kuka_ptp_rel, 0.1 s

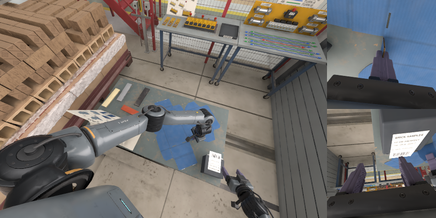R joints 15 62 -51 110 -21 -26 63, 462 -251 138, 55 33 -77, -51 86 0, 72. L joints 57 -1 -80 41 -70 -29 95, 513 13 62, 0 1 -100, 49 87 0, 2. Torso joints 629. Base. Head 41 62. Camera 209 42 893, 35 31 -88, 66 -75 0

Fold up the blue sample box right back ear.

R: PTP_REL {A1 0.03, A2 0.04, A3 0.02, A4 -0.03, A5 -0.03, A6 0.06, A7 0.02}
R: GRIP(50.0)
L: PTP_REL {A1 -0.01, A2 -0.21, A3 0.04, A4 -0.22, A5 0.06, A6 -0.05, A7 0.16}
L: GRIP(24.7)
